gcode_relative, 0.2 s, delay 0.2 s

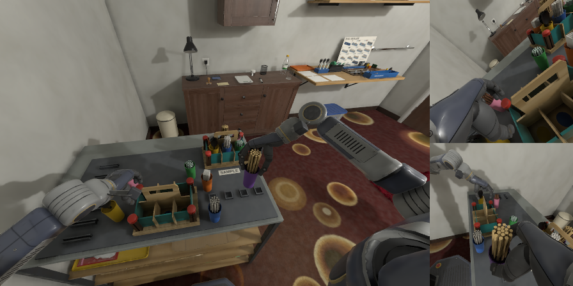R 415 -188 240, -41 30 -86, 60 80 -1, 42, tips 15 18 124, 24 74 126, 7 75 125, -10 43 56, -22 42 51. L 447 220 157, 12 -1 -99, -99 9 -12, 62, tips 15 -9 124, 24 -86 125, 6 -86 125, -10 -40 66, -21 -39 60. Base. Camera 115 -14 647, 73 -12 -67, -16 -99 0

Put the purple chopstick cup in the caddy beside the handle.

T1 G91 G1 X21.5 Y40.6 Z-0.1 A-0.2 B-0.1 C2.3 S27.1
T2 G91 G1 X14.5 Y5.0 Z0.2 A-0.6 B1.1 C-7.8 S62.1
